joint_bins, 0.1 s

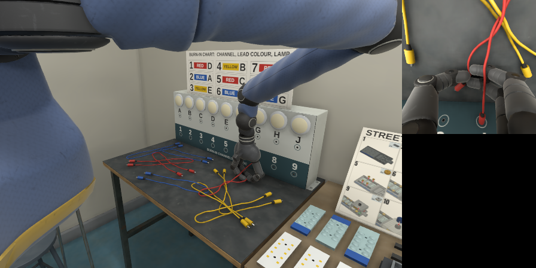R joints 91 52 -119 103 -61 -13 78, 728 -401 10, 11 -6 -99, 48 88 0, 0, tips 0 -9 159, 15 10 159, -15 6 161. Torso joints 778. Base. Camera -148 -495 511, 89 30 -33, 32 -95 -1

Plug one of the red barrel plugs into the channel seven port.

128 130 128 134 127 125 129 0 128 128 128 128 128 128 128 128 128 128 128 128 128
